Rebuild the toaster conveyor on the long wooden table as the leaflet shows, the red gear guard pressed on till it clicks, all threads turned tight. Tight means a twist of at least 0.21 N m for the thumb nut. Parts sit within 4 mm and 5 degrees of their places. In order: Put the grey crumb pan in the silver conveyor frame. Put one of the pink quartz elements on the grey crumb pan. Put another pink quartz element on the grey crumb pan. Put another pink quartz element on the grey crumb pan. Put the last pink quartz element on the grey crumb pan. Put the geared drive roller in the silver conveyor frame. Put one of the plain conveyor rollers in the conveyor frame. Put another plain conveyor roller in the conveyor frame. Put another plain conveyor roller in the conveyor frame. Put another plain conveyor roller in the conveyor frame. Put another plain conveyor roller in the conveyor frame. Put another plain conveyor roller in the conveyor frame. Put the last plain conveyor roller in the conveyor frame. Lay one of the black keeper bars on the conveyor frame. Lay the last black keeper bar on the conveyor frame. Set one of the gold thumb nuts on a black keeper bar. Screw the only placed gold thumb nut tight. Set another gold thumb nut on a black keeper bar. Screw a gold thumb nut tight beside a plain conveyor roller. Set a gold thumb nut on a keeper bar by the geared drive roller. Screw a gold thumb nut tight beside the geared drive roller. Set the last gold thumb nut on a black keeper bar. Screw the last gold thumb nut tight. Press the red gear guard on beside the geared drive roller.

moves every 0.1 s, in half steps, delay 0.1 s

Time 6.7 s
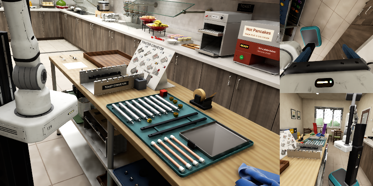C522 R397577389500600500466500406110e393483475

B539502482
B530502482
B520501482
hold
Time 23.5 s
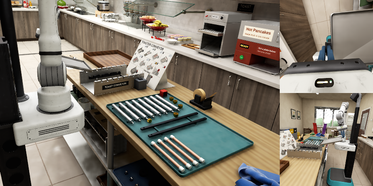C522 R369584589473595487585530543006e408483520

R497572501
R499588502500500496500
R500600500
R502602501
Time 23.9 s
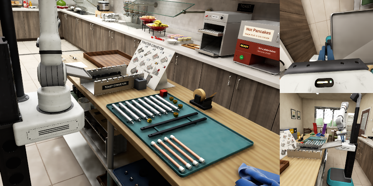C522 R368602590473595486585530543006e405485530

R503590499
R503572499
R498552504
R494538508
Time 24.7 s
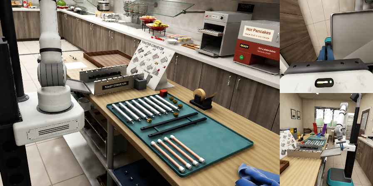C522 R366620592473595486586530542006e399492546

R524496486503482499500
R532496477503480499500
R535498476503480497500
R531500479503482497500
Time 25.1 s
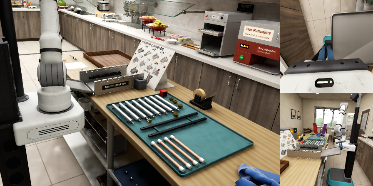C522 R370620589474595484581530549006e401491545

R526510485505486494500
R517522490507492490500
R510542493512494483500
R502558495516496479500
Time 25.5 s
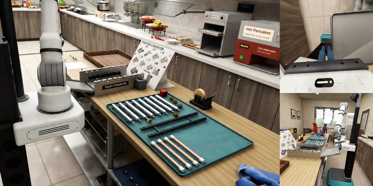C522 R375624586479597485579526556006e402491544

R503570497518498475500
R504572500518498475500
R506562501514498478500
R504544500511498485500
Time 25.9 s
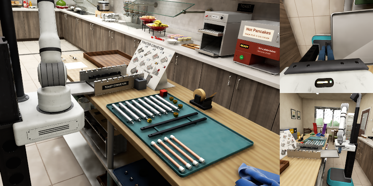C522 R376639586497600497581504558006e393496552

R502522501506498492500
R502508501
R502500501
hold
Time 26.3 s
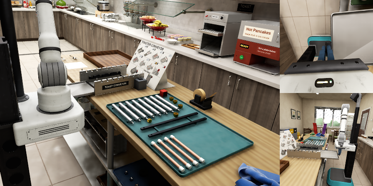C522 R376643586500600500581500559006e391498554

hold
hold
R522498514
R543498530
R566498547501500498500
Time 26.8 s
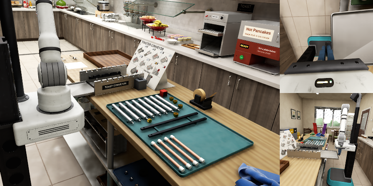C522 R377643587500600500581500559006e392498554

R575498553
R578498555
R580500556
R579500558
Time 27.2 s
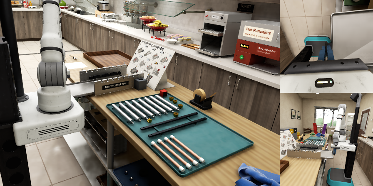C522 R393643598500600500581500559006e403500561

R579500558
R579498558
R580498556
R580498556
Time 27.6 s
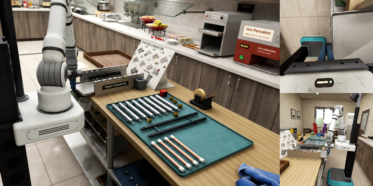C522 R407643609500600500581500559006e410503565

R578500555
R575500553
R568500548
R553500537
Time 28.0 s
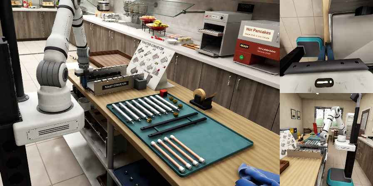C522 R424643621500600500581500559006e421508570

R538500528
R528500521503500497500
R525502518
hold
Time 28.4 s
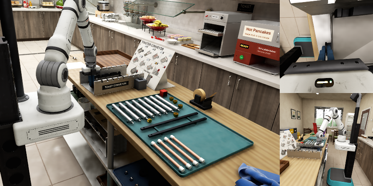C522 R431643626500600500581500559006e424509572

R508502506
hold
hold
hold
R509502504500500500514
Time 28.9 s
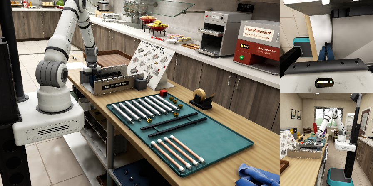C522 R432643627500600500581500559006e424510572

hold
hold
hold
R500502500
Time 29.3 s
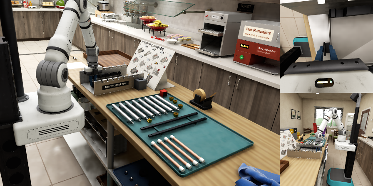C522 R433643628500600500581500559020e425510572

hold
hold
R500476500
R499448502
R500414500
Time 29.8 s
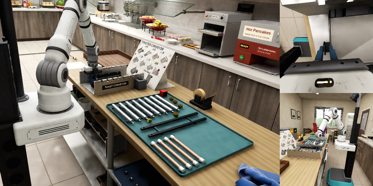C522 R433640628500600500581500559020e425510572

R502398496500502500500
R515396481500512500500
R531408459500526500500
R554440434499540502500
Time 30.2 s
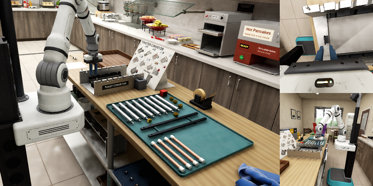C522 R435621625500600500584500555020e423500560

R567470418499552502500
R573494410500558500500
R573500410498558499500
R574504408498558499500
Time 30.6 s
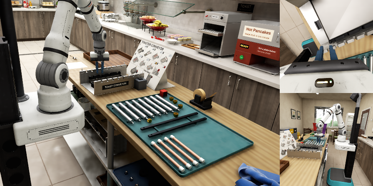C522 R448615610500600501598500522020e427493547

R574508408498558499500
R574510408500558500500
R574512408500558500500
R576512409498558499500
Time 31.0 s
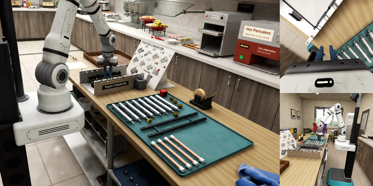C522 R465617589499600501597501476020e434489536

R576514409498558499500
R575514411498558499500
R574514408498558499500
R574514408498556499500
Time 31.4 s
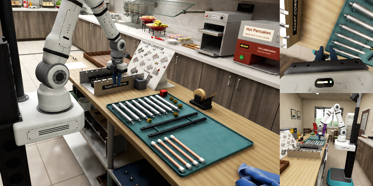C522 R479619574499600500583501444020e438489531

R574514408499556497500
R575514411499558497500
R575514411498558499500
R576514409500558500500
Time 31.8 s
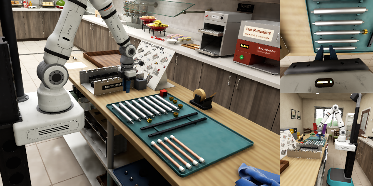C522 R496622554500600500550501413020e448490524

R576514409500558500500
R576514409498558499500
R576514409498558499500
R576514409498558499500
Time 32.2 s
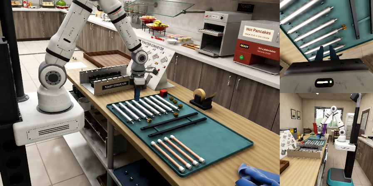C522 R509625538499600501517501401020e455492519

R576514409498558499500
R576514409498558499500
R576514409498558499500
R576514409499558497500
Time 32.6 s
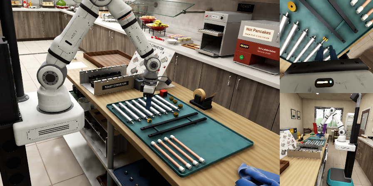C522 R524627520499600501476500403020e465496511

R576514409499556497500
R576514409498556499500
R576514409500558500500
R572514414500556500500
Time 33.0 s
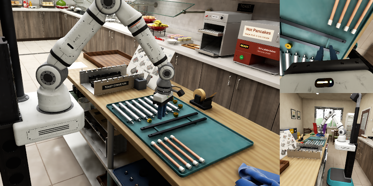C522 R539630502500600500440500420020e475503503

R565512419498550499500
R550508437498538499500
R536506459499528497500
R518502480
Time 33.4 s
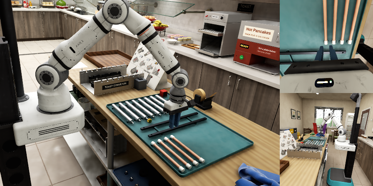C522 R552632487500600501417500445020e484511494

hold
R500500500500500500500
hold
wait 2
R512506479
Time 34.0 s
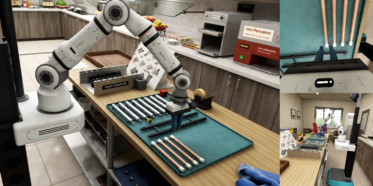C522 R553633486500600500416501446020e484512493

R527516455
R542530431
R547538425
R538542436
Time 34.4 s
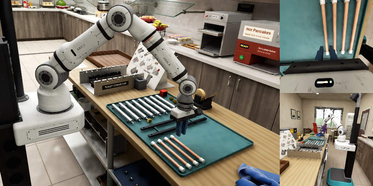C522 R559637477500600501416500446020e488517489

R526546457
R512546479
R503542493
R500526500
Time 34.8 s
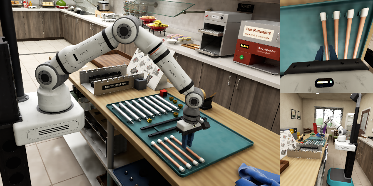C522 R564646469500600501416500446020e494526484

R499510502
hold
R498500499500502500496
hold
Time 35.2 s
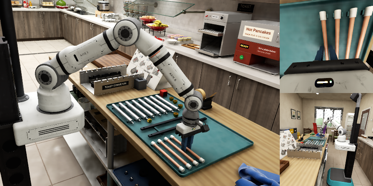C522 R564648469500600500416501446020e496528483

R500500500
R500498500500500500496
hold
R500500500500500500497
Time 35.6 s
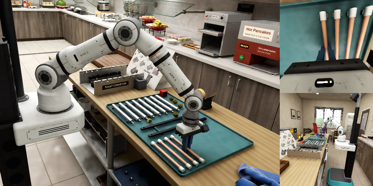C522 R564648469500600500415500447012e496528483

R500500500
hold
R500500500500500500497
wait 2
R500474500
R498446504
R495420520
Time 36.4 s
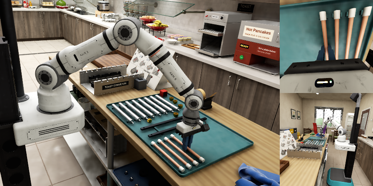C522 R564645469500600501415500447011e495528483

R488416545
R482430575500498500500
R476452597
R471472608
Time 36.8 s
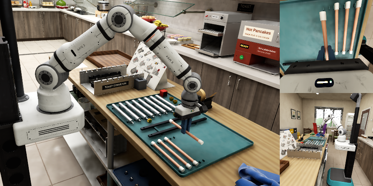C522 R561631480501600500416501446011e488517489

R472482612500498500500
R471486614
R471486614
R472486612502498501500
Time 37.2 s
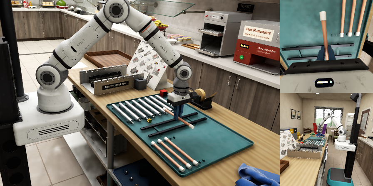C522 R554626505501600500416501445011e482509503

R472486612
R471486614
R471486614500498500500
R472486612
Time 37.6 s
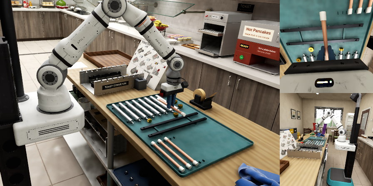C522 R549624525500600500417501445011e479506511

R472486612
R472488612502498501500
R471488614
R471486614
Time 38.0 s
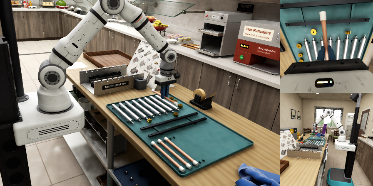C522 R543622547501600500418500443011e475505522

R471486614
R472486612500498500500
R472486612
R472488612502498501500
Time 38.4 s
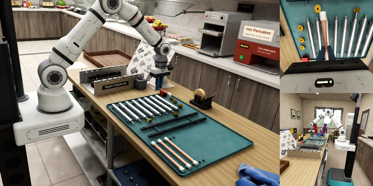C522 R537619570500600500418500443011e471505532

R472486612502498501500
R469488613
R463488611
R459492611
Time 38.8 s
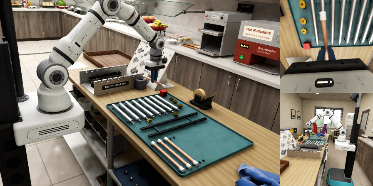C522 R529616595500600500419500442011e468509545

R454492607
R447496603502498501500
R442498601
R436500598
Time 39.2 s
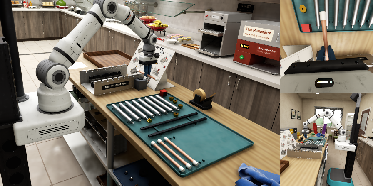C522 R520615614500600500419500441011e464512553

R434502598500500500500
R432502597
R431504594
R435502591
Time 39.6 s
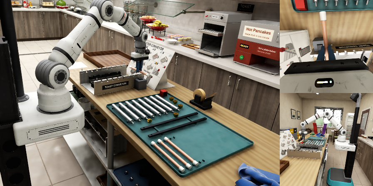C522 R507616633500600500419500441011e459516564

R441502583
R453502565
R467502544
R483500523
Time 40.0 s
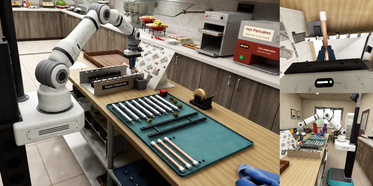C522 R495617649500600500419500441011e453523574

hold
hold
hold
hold
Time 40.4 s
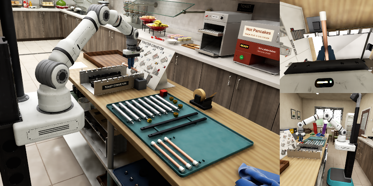C522 R494616650500600500419500441011e453523574

hold
R486500518
R470504537
R453512560
R448520567
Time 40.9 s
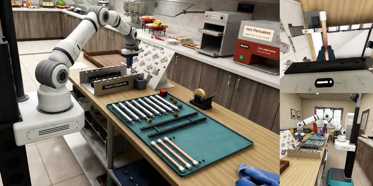C522 R489617656500600500419500441011e451527578

R462536551
R480550526
R494562508
R499564502
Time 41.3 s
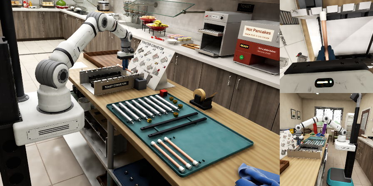C522 R484626663500600500419500441011e449535584

R500558500502500501506
R501544498
R501532498
R500526500
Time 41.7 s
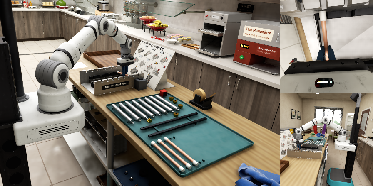C522 R483636664499600501419500441011e450539586

R501516498
R501506498498500499500
hold
hold
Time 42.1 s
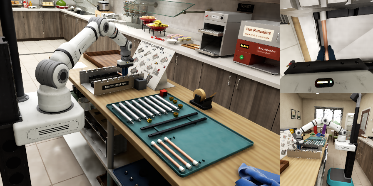C522 R483638664499600501419500441011e451540586

hold
hold
R500500500500500500510
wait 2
R498500499
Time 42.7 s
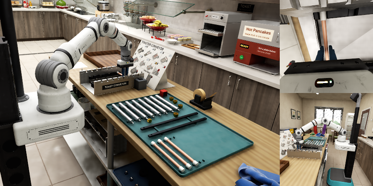C522 R484639664499600501419500441021e451540586

hold
hold
hold
R500474500
R501444498
